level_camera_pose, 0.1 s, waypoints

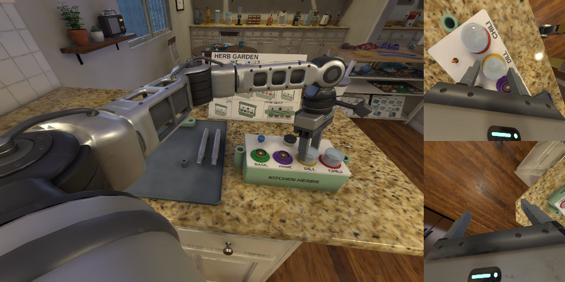R 466 100 -79, 0 100 0, -69 0 72, 110. L 274 321 339, 13 97 -18, -78 -1 -62, 60. Base. Head 46 40. Camera 440, 0 64 77, 100 0 0
R617525230500600500431500572110 L568580335513597482422499438060 B500500500 E500500

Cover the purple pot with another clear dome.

L560571335513598484422500438060 E499499
